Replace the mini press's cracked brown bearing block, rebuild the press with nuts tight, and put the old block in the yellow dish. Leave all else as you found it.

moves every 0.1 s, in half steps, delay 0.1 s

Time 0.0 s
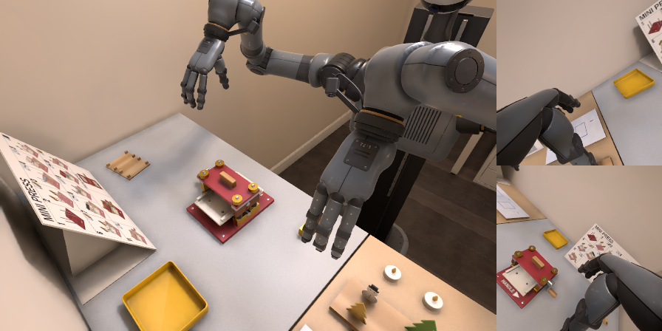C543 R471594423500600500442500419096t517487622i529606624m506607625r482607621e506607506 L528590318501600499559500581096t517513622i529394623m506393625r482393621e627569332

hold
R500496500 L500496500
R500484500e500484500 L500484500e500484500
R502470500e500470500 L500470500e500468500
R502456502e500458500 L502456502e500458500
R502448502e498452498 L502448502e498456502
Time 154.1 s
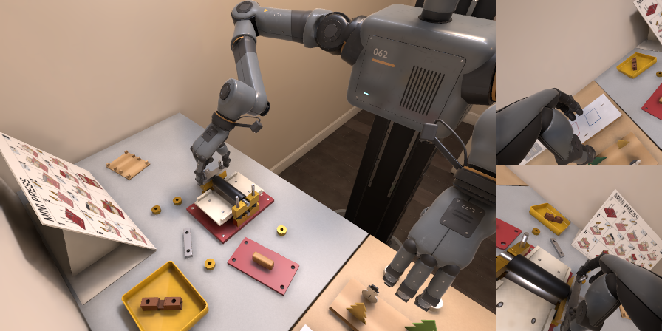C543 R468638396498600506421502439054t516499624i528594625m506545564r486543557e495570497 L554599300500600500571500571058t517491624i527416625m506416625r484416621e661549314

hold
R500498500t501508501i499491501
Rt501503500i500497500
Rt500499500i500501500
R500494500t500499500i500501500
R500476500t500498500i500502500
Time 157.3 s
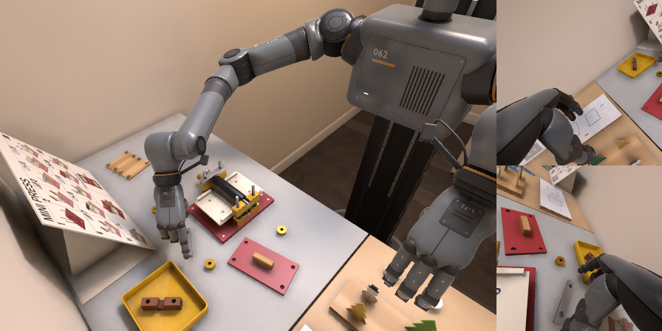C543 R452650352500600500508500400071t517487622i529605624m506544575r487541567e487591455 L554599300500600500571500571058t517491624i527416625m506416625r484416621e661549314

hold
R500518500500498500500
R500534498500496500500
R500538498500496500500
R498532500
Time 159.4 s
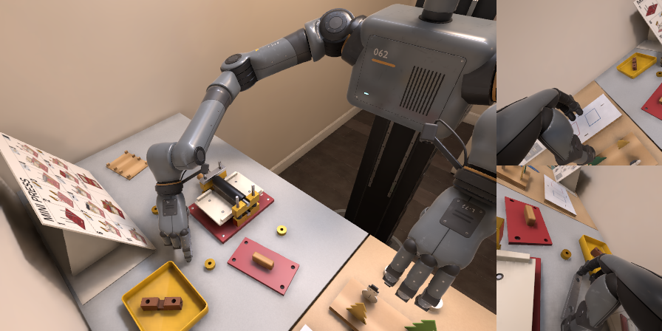C543 R452658352500600500510500400053t516500624i528595625m506544571r487541563e488593453 L554599300500600500571500571058t517491624i527416625m506416625r484416621e661550314

R502484500500502500500m500500497r500500497
R509464503500514500500
R517444508500526500500m500500497r500501497
R528438514500532500500
R535440519500534500500t502513501m500500497r500501498
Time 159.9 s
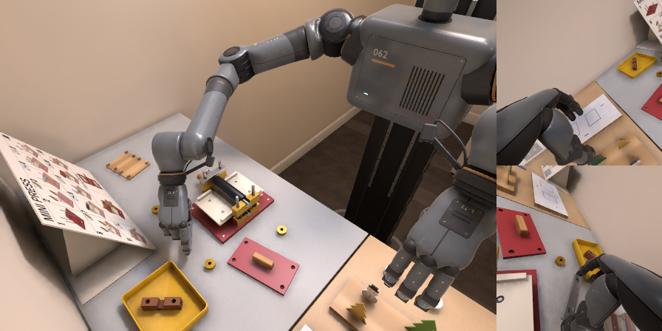C543 R455647354500600500494500400053t516500624i528595625m506544566r487541558e486589461 L554599300500600500571500571058t517491624i527416625m506416625r484416621e661549314

R542446522498536500500
R544448522498536500500m500501498r500501499
R546452523500534498500
R548454525500534498500
R551456527500534498500
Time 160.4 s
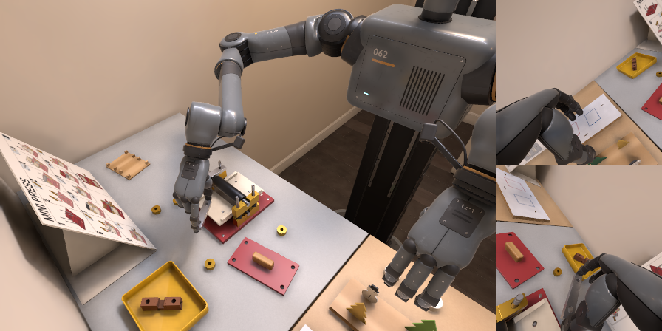C543 R467634361500600500462500408053t517500624i528595625m506545564r486543557e487584473 L554599300500600500571500571058t517491624i527416625m506416625r484416621e661550314

R551458527498534498500e504484524
R551460527500534498500e502486516
R553462527500536500500e500486512
R557466528500536500500e499490508
R555470528500534498500
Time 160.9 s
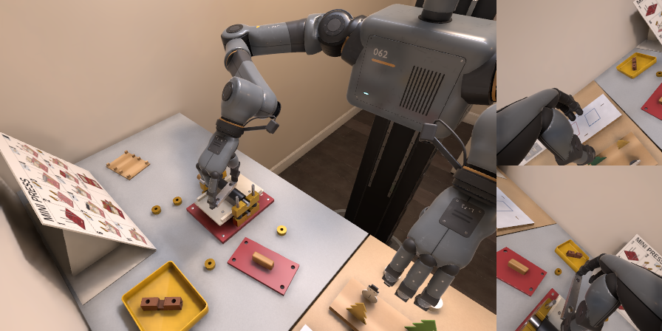C543 R481624368499600499434499425053t517500624i528595625m506545564r486543557e487581478 L554599300500600500571500571058t517491624i527416625m506416625r484416621e661550314

R551476527500530498500
R544486524502526498500
R526494514502514500500
R510500502500504500500
hold
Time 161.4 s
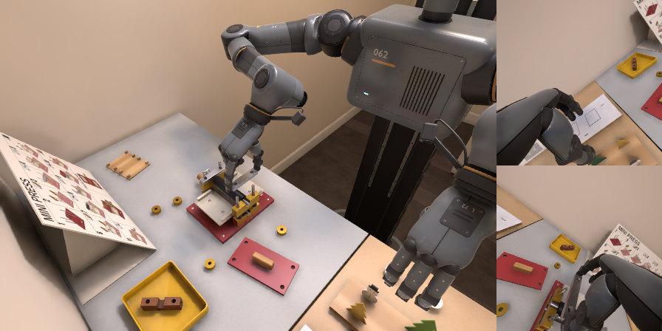C543 R490620373499600499421499438053t517500624i528595625m506545564r486543557e487581477 L554599300500600500571500571058t517491624i527416625m506416625r484416621e661550314

R500500500
R500500500502500500500
R502510500506500499500
R504520501508500499500
R504524501
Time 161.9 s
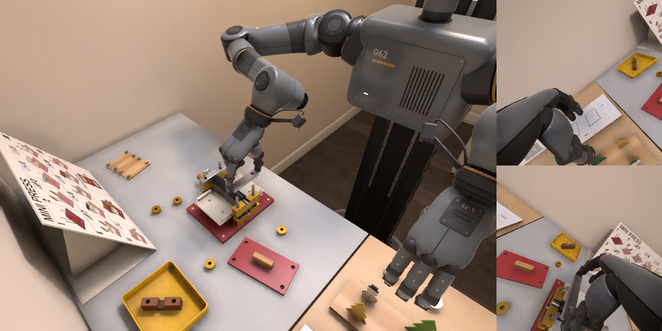C543 R491623373500600502421501438053t517500624i528595625m506545564r486543557e487582476 L554599300500600500571500571058t517491624i527416625m506416625r484416621e661550314

R502524500
R500526500
R500524500
R500516500
R500508500
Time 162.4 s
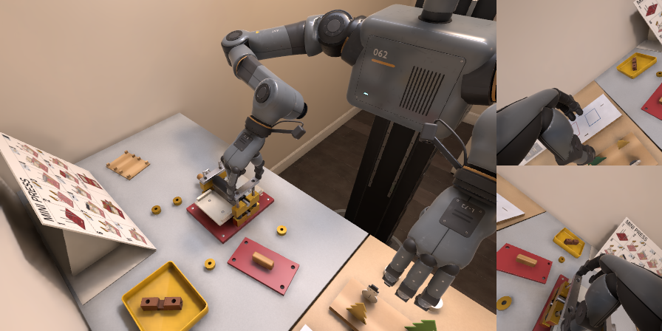C543 R491629373500600503421502438053t517500624i528595625m506545564r486543557e488585476 L554599300500600500571500571058t517491624i527416625m506416625r484416621e661550314

R498504500
R498504500
R500506500
R502506500
hold
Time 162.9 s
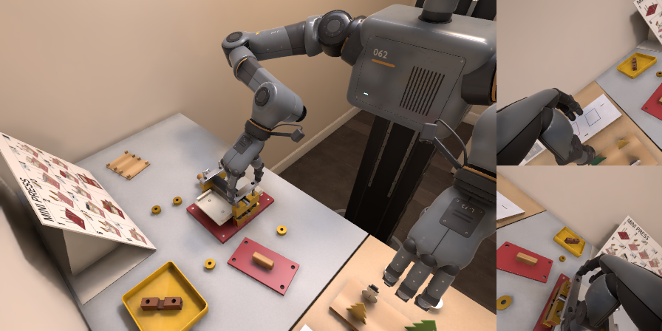C543 R491631373500600503421502438053t517500624i528595625m506545564r486543557e488586476 L554599300500600500571500571058t517491624i527416625m506416625r484416621e661550314

Rt503512500i499487501
R500500502
hold
hold
R500506500
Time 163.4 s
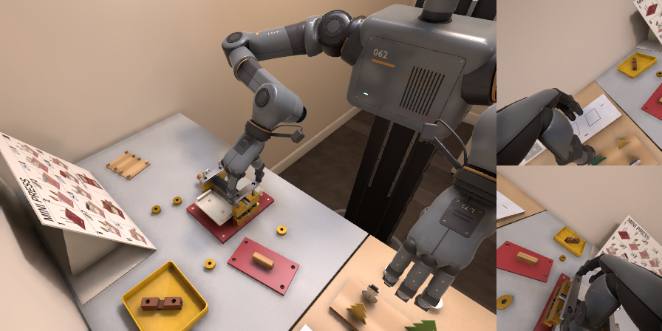C543 R491631373500600503421502438054t518500623i528595625m506545564r486543557e488586476 L554599300500600500571500571058t517491624i527416625m506416625r484416621e661550314

R502514500
R502520500
R500518502t501513501i499488501
R500510502
hold
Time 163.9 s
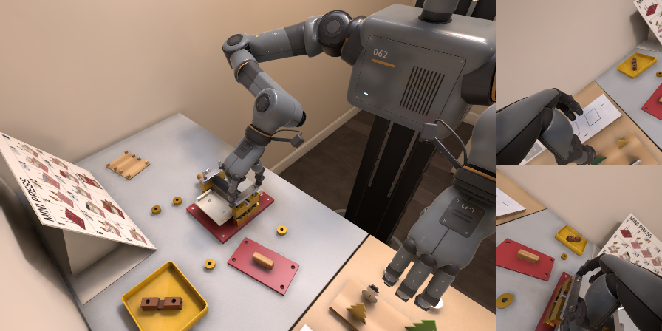C543 R491634373500600502421501438054t518500623i528595625m506545564r486543557e488588476 L555599300500600500571500571058t517491624i527416625m506416625r484416621e661550314

R500506500
hold
hold
R498502498
R498500498
R500500498
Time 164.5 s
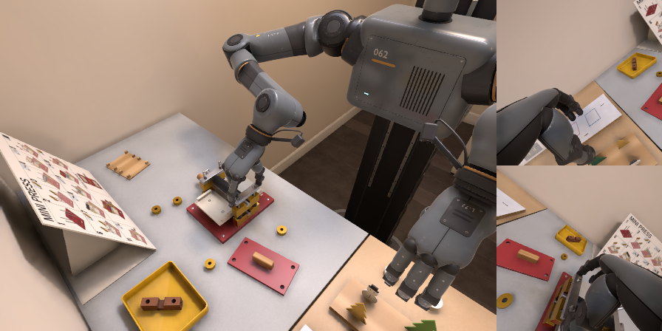C543 R491634373500600502421502438054t517500623i528595625m506545564r486543557e488588476 L555599300500600500571500571058t517491624i527416625m506416625r484416621e661550314

R504498497
R504498501
R505498503
R501498504
R499498504
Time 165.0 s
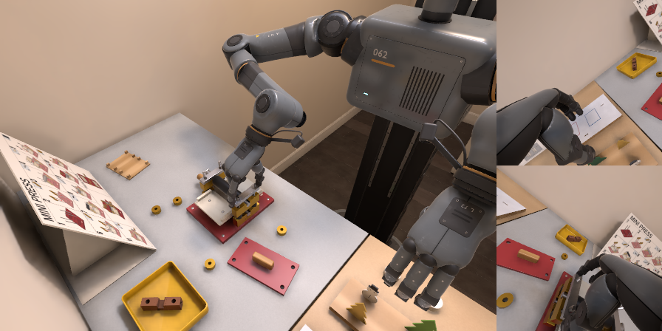C543 R491634373500600503421502439053t517501623i528595625m506545564r486543557e488588476 L554599300500600500571500571058t517491624i527416625m506416625r484416621e661550314

R498498502
R498500500
hold
R502500498
R502502500
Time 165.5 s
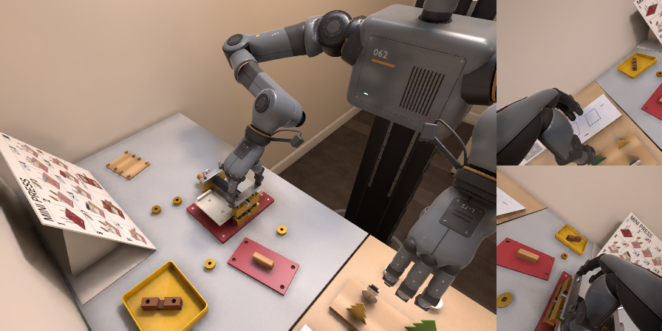C543 R490634373500600503421502438053t517501623i528595625m506545564r486543557e488588476 L554599300500600500571500571058t517491624i527416625m506416625r484416621e661550314

R500502500
R500502500
hold
hold
hold
R500508500t501511501
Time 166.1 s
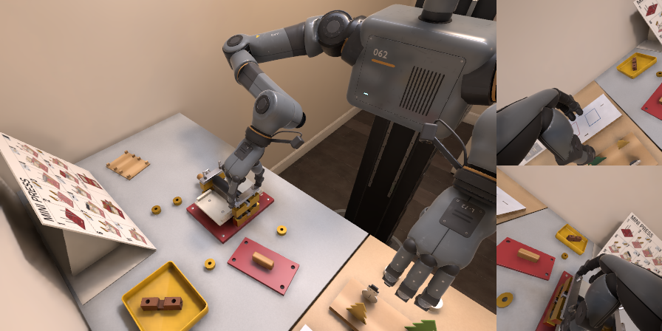C543 R491635373500600503421502438053t517501623i528595625m506545564r486543557e488588476 L554599300500600500571500571058t517491624i527416625m506416625r484416621e661550314

R500516502
R500518502
R502514500
hold
hold
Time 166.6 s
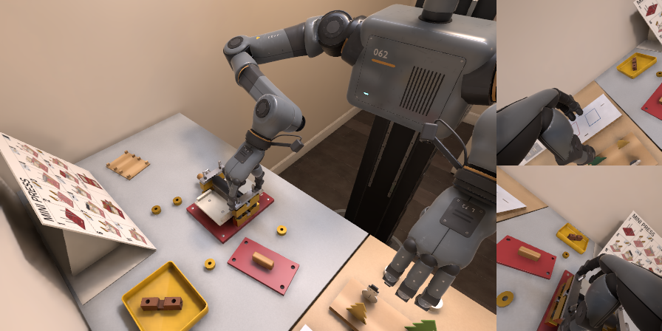C543 R491638373500600502421501438054t517500623i528595625m506545564r486543557e489590476 L555599300500600500571500571058t517491624i527416625m506416625r484416621e661550314

hold
R500508502t501506501i500494501
R500506502t500501500i500501500e498492500
Rt500499500e498492500
R500500502t500498500i500501500
R500486500t500498500i500501500
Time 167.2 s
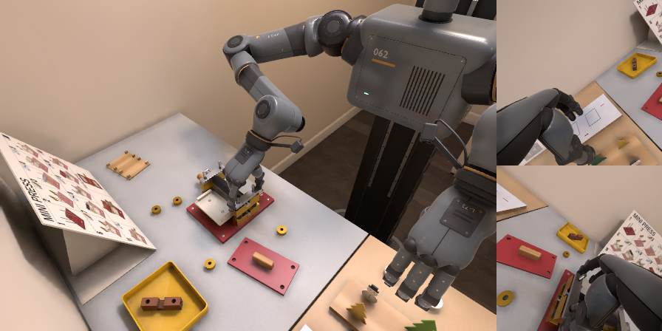C543 R491638373500600503421502438057t517498623i528597625m506545564r486543557e489589476 L554599300500600500571500571058t517491624i527416625m506416625r484416621e661549314

R500472500t500497500i500502500
R500466500t500493499i500506499m500499504r500499504
R500470500t500494500i500504500m500500506r500498506
R500482500m500500506r500498507
Rm500500506r500499505
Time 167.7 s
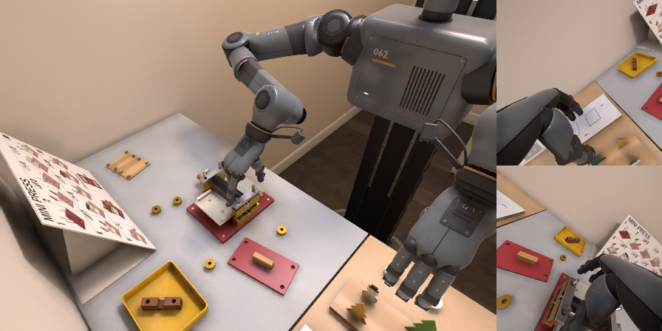C543 R491631373500600503421502438067t516491623i529603625m506545569r487541563e488586476 L554599300500600500571500571058t517491624i527416625m506416625r484416621e661549314

Rm500499505r500500504
Rm500499504r500500502
R502498498t501505500i500498500
R505490481500502500500t500511500i499492500
R510486462t500513500i499488500
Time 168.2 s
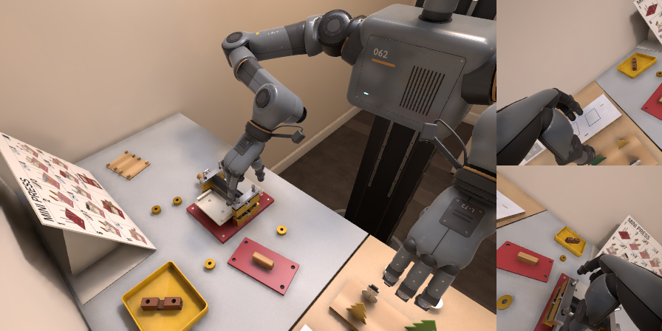C543 R491630372500600503421502439058t517496623i528598625m506543575r487540566e488587474 L554599300500600500571500571058t517491624i527416625m506416625r484416621e661549314

R515500441500502500500t500513500i499489500
R519522426500504500500t500514500i499489500
R520540420498504500500t500514500i499489500
R523552422498504500500t500505500i499489500
R523558426498504500500t500502500i500495500e517532425
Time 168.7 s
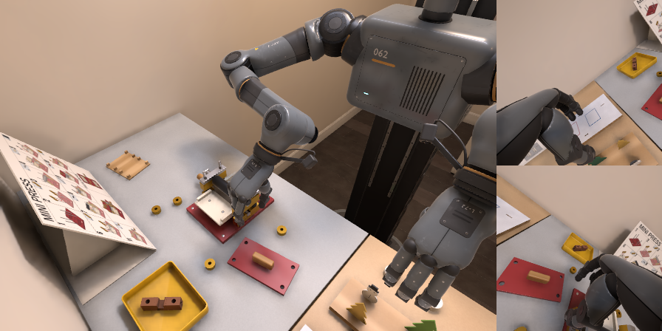C543 R496637353501600503419502441029t517516623i526579625m506544575r487540566e489596453 L554599300500600500571500571058t517491624i527416625m506416625r484416621e661549314

R522554428496504501500t500501500i500495500e520526428
R517542435t500501500e521520438
R514526447t500503500
R508512471498502500500i500495499
R503504491t500501500i500499500
